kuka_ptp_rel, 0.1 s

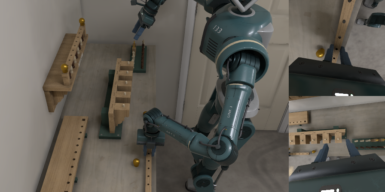R joints 81 65 -72 128 70 -83 53, 449 -229 314, 48 8 -87, 17 -99 0, 56. L joints 21 56 -47 111 51 -81 -46, 365 285 36, 4 0 -100, -100 -1 -4, 22. Torso joints 484. Base. Camera 376 1170 1094, 1 -77 -64, -100 -3 2

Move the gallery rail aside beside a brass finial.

L: GRIP(0.0)
